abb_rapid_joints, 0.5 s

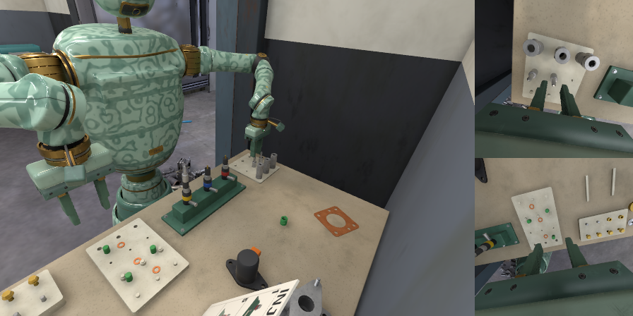R joints 115 67 -103 117 -118 108 -166, 428 -320 207, 0 0 -100, 1 -100 0, 45. L joints 96 63 -106 120 106 -89 85, 409 286 76, 0 0 -100, 0 -100 0, 26. Torso joints 303. Base. Camera 843 -406 543, -52 68 -52, 77 63 6
T_ROB_R: MoveAbsJ [114.8,67.0,-102.8,116.8,-118.1,108.2,-166.0], vmax, fine, tool0;
T_ROB_R: g_MoveTo 45.0;
T_ROB_L: MoveAbsJ [95.6,62.9,-105.8,119.6,105.8,-89.1,84.8], vmax, fine, tool0;
T_ROB_L: g_MoveTo 26.4;
Set_torso [302.9];
Set_base [0.0,0.0,0.0];

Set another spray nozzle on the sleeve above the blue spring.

T_ROB_L: MoveAbsJ [89.6,61.0,-106.5,116.4,98.9,-83.7,83.1], vmax, fine, tool0;
Set_base [0.1,0.1,0.0];
